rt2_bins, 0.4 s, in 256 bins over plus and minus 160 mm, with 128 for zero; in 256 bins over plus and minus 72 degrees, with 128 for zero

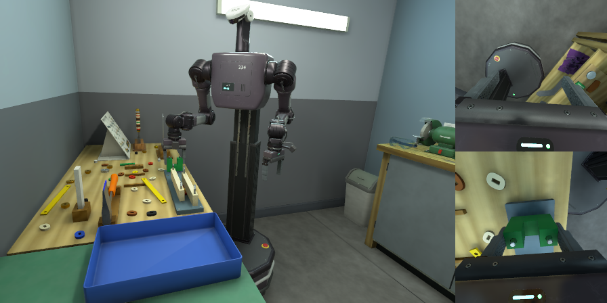R 281 -252 852, 0 0 -100, -65 76 0, 78. L 222 240 850, 0 0 -100, 93 -36 0, 110. Base. Camera 1352 446 1252, -90 -35 -26, -37 93 5

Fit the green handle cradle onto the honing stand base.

0 128 128 122 128 128 128 46 128 128 128 128 128 128 0 128 128 128
